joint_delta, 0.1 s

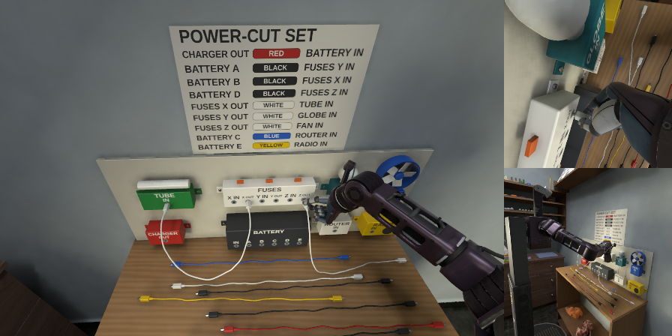R joints 44 54 -45 93 66 -66 146, 573 -238 1024, 58 69 -43, -4 -50 -86, 0, tips 12 30 104, 13 48 105, 6 37 54, -8 36 48, -18 35 44. Torso joints 783. Base. Head -8 38. Camera 135 -15 1518, 79 -11 -61, -14 -99 0

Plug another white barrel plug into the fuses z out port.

R526479494475503460518500t505530483i507467480m500500499r500501498l500500500 B500500500
